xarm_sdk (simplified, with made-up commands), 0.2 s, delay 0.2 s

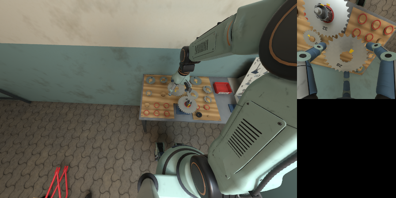R 404 46 971, 1 0 -100, 20 98 0, 109, tips 0 -64 147, 54 31 147, -52 30 147. Base. Camera 36 212 1509, 46 2 -89, 4 -100 0
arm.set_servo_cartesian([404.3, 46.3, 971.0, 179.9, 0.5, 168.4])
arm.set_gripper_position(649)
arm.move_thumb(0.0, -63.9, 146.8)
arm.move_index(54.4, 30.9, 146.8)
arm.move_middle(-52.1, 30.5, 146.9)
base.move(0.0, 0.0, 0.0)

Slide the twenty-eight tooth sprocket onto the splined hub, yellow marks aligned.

arm.set_servo_cartesian([342.5, -22.8, 970.0, 180.1, 0.3, 180.7])
arm.set_gripper_position(562)
arm.move_thumb(0.0, -56.3, 147.9)
arm.move_index(43.0, 24.2, 147.7)
arm.move_middle(-43.1, 24.5, 146.9)
